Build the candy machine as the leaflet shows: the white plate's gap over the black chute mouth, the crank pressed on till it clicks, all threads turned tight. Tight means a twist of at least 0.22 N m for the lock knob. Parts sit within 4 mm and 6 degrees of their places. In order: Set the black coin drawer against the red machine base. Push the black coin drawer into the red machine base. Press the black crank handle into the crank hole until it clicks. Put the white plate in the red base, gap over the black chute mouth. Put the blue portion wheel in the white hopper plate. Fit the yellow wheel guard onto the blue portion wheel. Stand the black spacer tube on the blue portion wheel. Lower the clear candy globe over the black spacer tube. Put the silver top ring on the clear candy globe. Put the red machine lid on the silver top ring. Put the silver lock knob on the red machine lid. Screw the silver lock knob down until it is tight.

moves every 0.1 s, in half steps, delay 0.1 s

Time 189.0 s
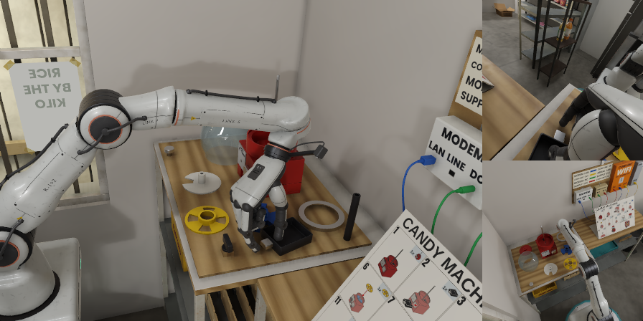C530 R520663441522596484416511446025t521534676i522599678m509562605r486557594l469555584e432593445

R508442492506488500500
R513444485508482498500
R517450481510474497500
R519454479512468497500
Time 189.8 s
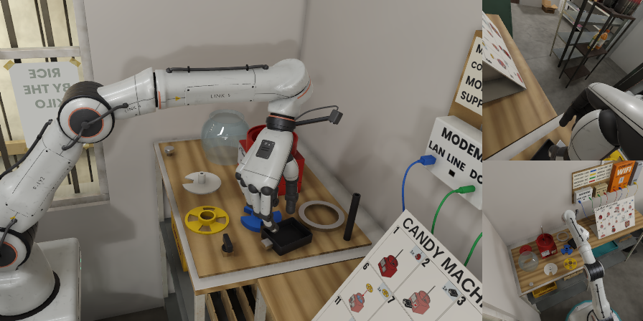C530 R528641436527596508444522420025t521534676i522599678m509562605r486557594l470555584e425586439

R513448483508464494500
R511448485506464494500
R509450485506464494500
R507454488506464494500
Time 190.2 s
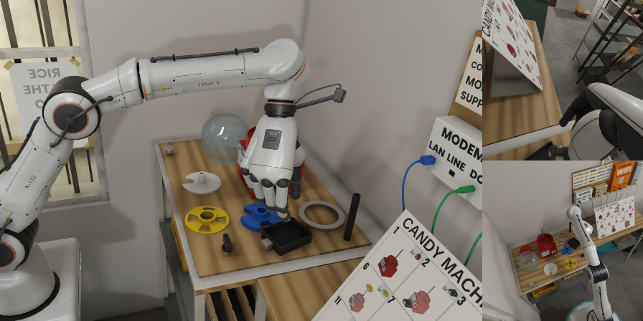C530 R531630433526594521468529409025t521534676i522599678m509562605r486557594l470555584e420583435

R505454488504464494500
R503456490504464494500
R504460492504464494500
R504464492502464494500
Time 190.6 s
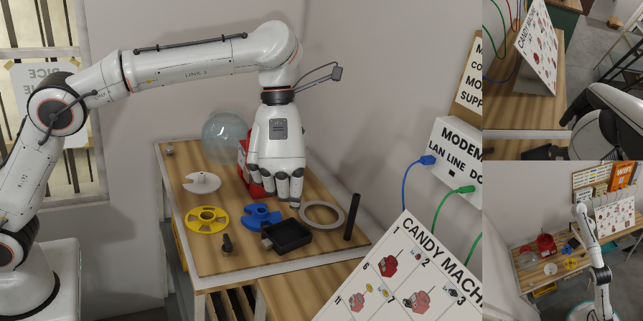C530 R532621431521593531496532405025t521534676i522599678m509562605r486557594l470555584e415580433

R504466494500464494500
R502470494500462494500
R502476496500464496500
R502480498500464496500
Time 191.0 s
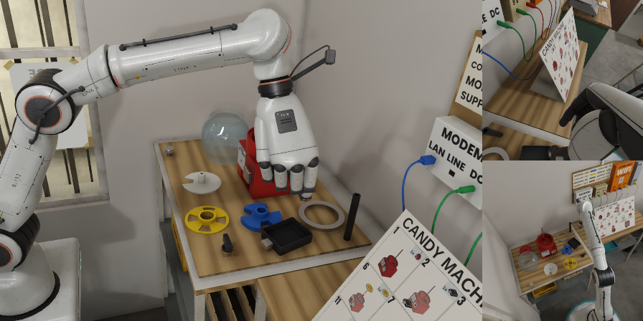C530 R533615431514592536524532408025t521534676i522599678m509562605r486557594l470555584e412578431

R502486500500464496500
R502490500500464496500
R502492500500462498500
R500496498500464498500
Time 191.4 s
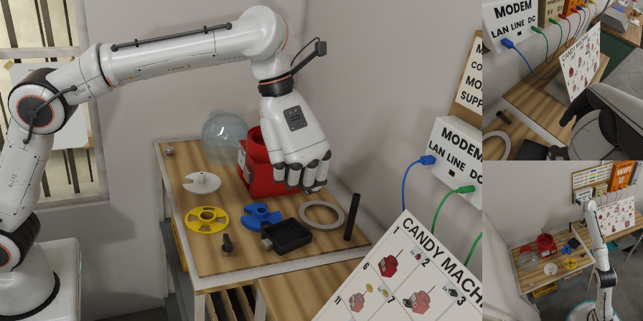C530 R533613431505592538549531419025t521534676i522599678m509562605r486557594l470555584e411578429

R500500498498464496500
R498502500498464496500
R498506500498464496500
R498510500498464496500
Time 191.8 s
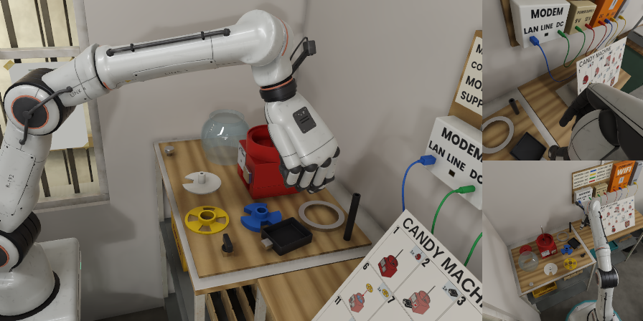C530 R533614431496593536571529435025t521534676i522599678m509562605r486557594l470555584e410577427

R498512500500464496500
R496516500500464496500
R496520500498464496500
R496520500498464494500
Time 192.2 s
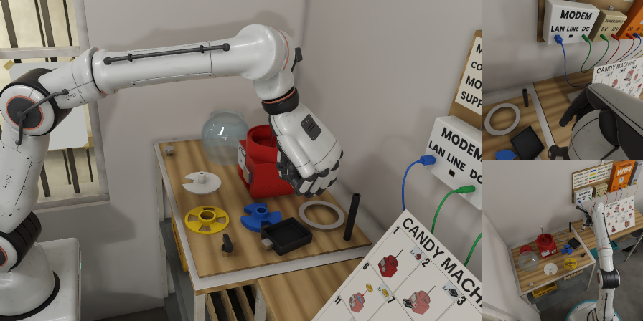C530 R533618431488594533587526458025t521534676i522599678m509562605r486557594l470555584e409577426

R494524500500464494500
R494526500502464494500
R494530500502464494500
R492532500500464492500
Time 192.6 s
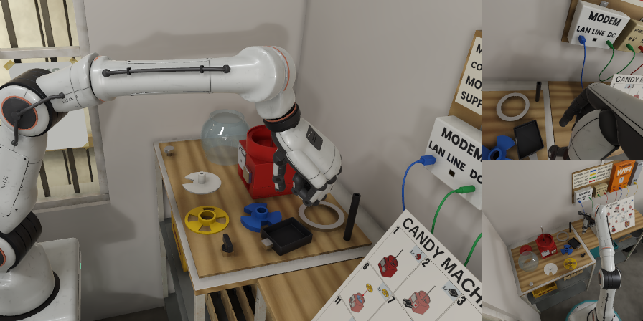C530 R532624431483594528596522484025t521534676i522599678m509562605r486557594l470555584e408577424

R492536502502464492500
R490538503503464490500
R490542503503466490500
R488544503503466488500
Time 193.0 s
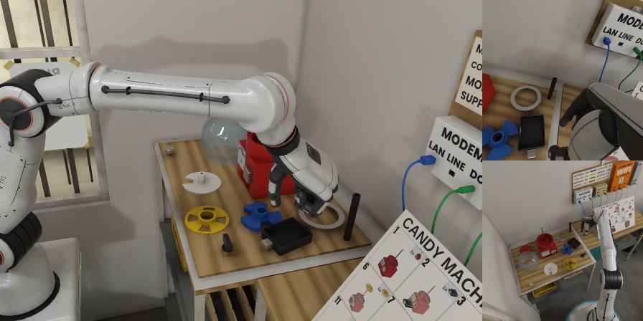C530 R530633431482595524598516511025t521534676i522599678m509562605r486557594l470555584e407576423

R488548503503466486500
R486550505505466486500
R486550507507468484500
R486552509507470484500
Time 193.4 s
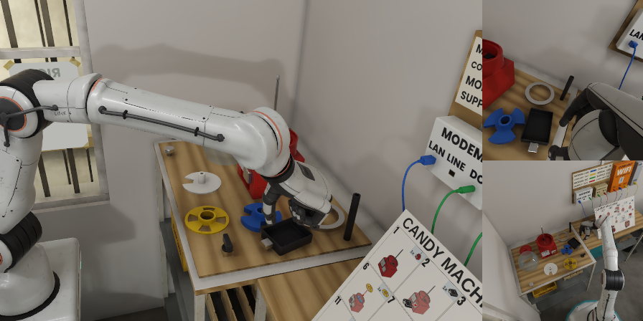C530 R528644432487596524593504537025t521534676i522599678m509562605r486557594l470555584e406576422

R484552509507472482500
R484546507507476484500
R488532505507484488500
R492516504506492492500
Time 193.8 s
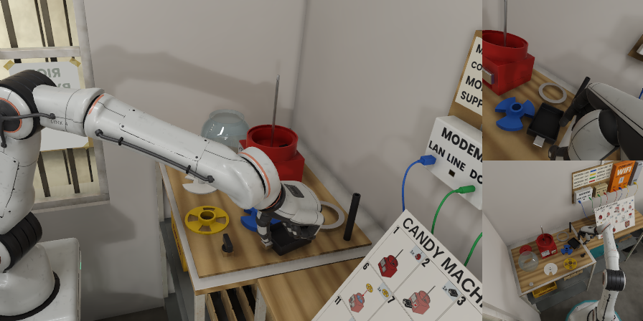C530 R526654434494596526585491552025t521534676i522599678m509562605r486557594l470555584e406576420

R496506500
hold
hold
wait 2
R498498502
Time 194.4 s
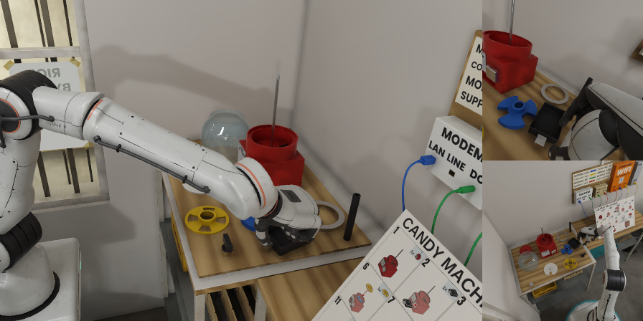C530 R526655434495596527584489553025t521534676i522599678m509562605r486557594l470555584e406576420

R496500502
R496500502
hold
hold
hold
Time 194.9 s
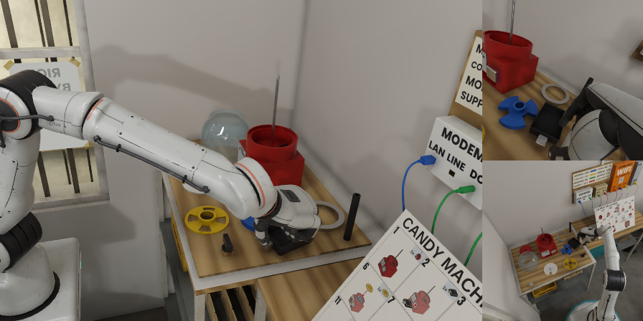C530 R525655434495596527584489553025t521534676i522599678m509562605r486557594l470555584e405576420

R493506510500498500500
R485516521
R481524527
R481526527500498500500
R487526521
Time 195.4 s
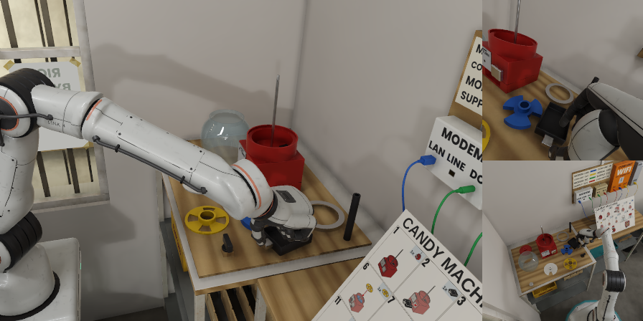C530 R523659439495596527584489554025t521534676i522599678m509562605r486557594l470555584e403575422

R493526512
R496524504
R496522500
R498512498
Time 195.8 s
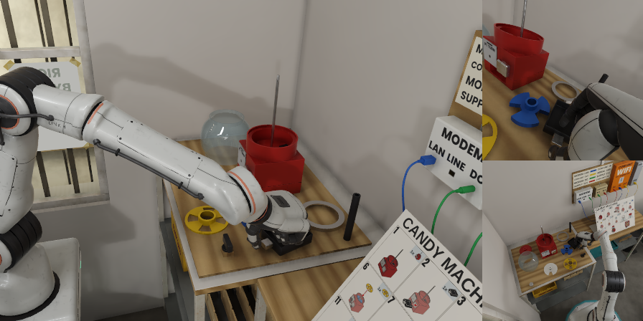C530 R521665441494596527583490555025t521534676i522599678m509562605r486557594l470555584e404575422

R498504500
hold
hold
Rt500502500i499497500
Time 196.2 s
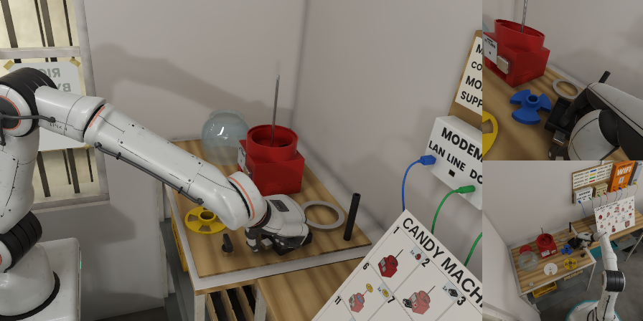C530 R521666441494596527583489555024t521534676i522599678m509562605r486557594l470555584e404575422

R496498500t500508500i500491500
Rt500511500i500487500
Rt500511500i501487500
Rt500510500i500493500
Rt500500499i500496499
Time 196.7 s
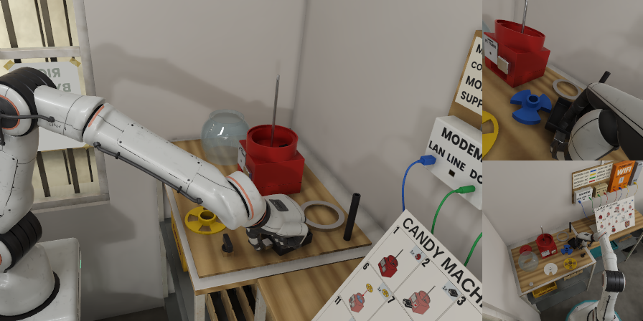C530 R521666441494596527583489555009t521544677i522587679m509562605r486557594l470555584e404575422

Rt501506497i502490496m500500497r500500497l500501498
Rt502512495i503483494m500499495r500500496l501500496
R498496500t502517495i503484494r500500496l501501496
R498478500i502485495m500500495r500500496l501501496
